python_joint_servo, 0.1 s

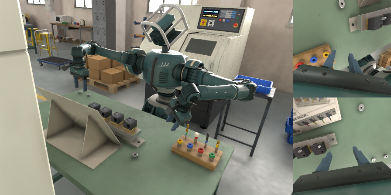R joints 115 62 -104 103 -77 96 41, 439 -313 182, 0 -1 -100, 0 -100 1, 66. L joints 102 69 -96 105 -61 88 8, 401 277 151, -15 -38 -91, -43 -80 41, 40. Torso joints 367. Base. Camera 1121 612 631, -76 -51 -41, -57 82 6
right.servo_j([2.011, 1.075, -1.818, 1.804, -1.342, 1.667, 0.716])
right.gripper.move(0.066)
left.servo_j([1.783, 1.212, -1.677, 1.825, -1.066, 1.537, 0.137])
left.gripper.move(0.040)
torso.move(0.367)
base.move(0.000, 0.000, 0.000)

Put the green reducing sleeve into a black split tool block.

left.servo_j([1.699, 1.321, -1.629, 1.702, -0.974, 1.594, -0.438])
